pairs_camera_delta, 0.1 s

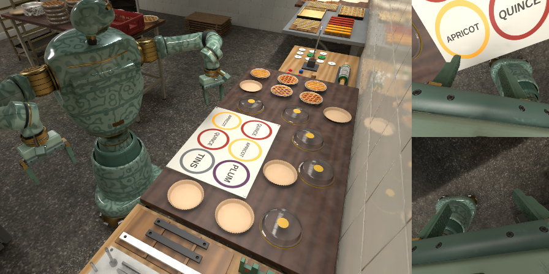R -489 106 851, 8 79 61, -65 50 -57, 110. L 37 -172 1189, 7 79 61, -88 34 -34, 68. Base. Camera 790, 0 -75 -66

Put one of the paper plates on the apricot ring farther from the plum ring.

R: position x=+0 y=+0 z=+0 | L: position x=+20 y=-16 z=+38 rotation rx=+2.0 ry=+2.7 rz=-1.6 grip=-40
